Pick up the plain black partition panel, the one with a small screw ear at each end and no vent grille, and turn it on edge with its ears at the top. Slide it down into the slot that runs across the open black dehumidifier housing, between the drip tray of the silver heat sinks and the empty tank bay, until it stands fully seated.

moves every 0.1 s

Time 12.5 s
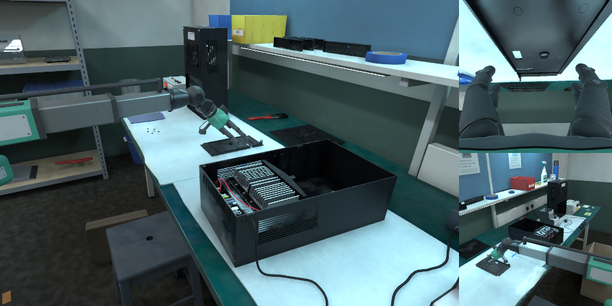C526 R505613528560574530455500589126t518426647i518574647m482574647r482426647e447567497

R500515500e500515500
R500516500e500517500
R500512500e500512500
hold
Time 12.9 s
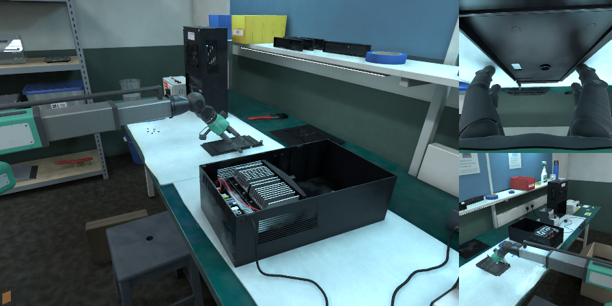C526 R505618528560574530455500590126t518426647i518574646m482574647r482426647e447573497

hold
hold
hold
Rt501507500i500493500m500494500r500506500
Rt501512500i500487500m500488500r500512500
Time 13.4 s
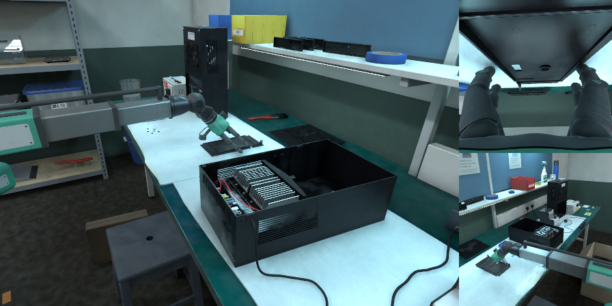C526 R505618528560574531456499590126t517426646i518574646m482573647r482427647e447573496

Rt501513501m500489500r500511500
Rt501513501i500485501m500490499r500510499
Rt501511501i500484502m500489500r500511500
Rt501510501i500483502m500489500r500511500
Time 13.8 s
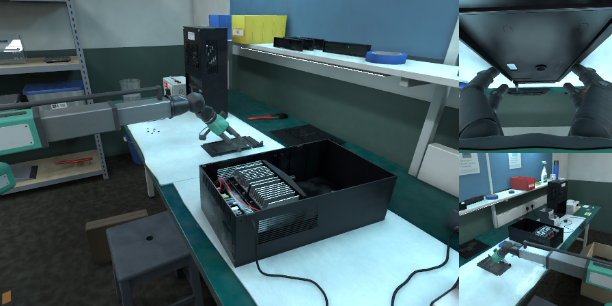C526 R505618528560574530455500590116t517435646i518566645m482559647r482441647e447573497

Rt501497501i500483502m500488500r500512500
Ri500495502m500489500r500511500
Rm500489500r500511500
Rt501505501i500492502m500497500r500503500
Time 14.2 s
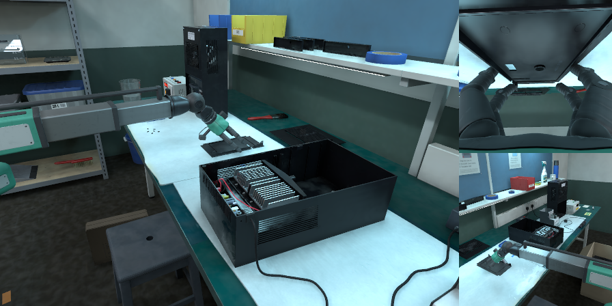C526 R505618529560574531455499589116t517432646i518564645m482544647r482456647e447573497

Rt501512502i500484503m500494500r500506500
Rt501513501i500482502m500493499r500507499
Rt501515501i500479502m500491499r500509499
Rt501515501i500477502m500492499r500508499
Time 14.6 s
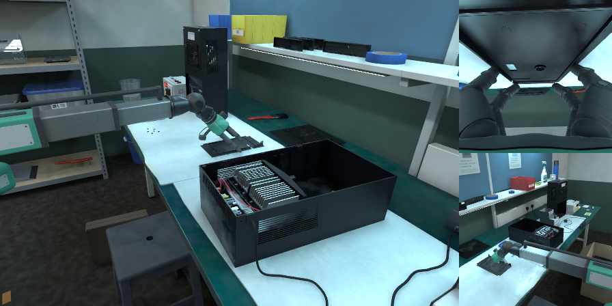C526 R505618528560574531455499589114t517435646i518564645m482536646r482464646e447573496

Rt501516502i500476502m500494499r500506499
Rt501517502i500474502m500494499r500506499
Rt501518502i500472501m500495499r500505499
R501500500t501519502i500471501m500495499r500505499
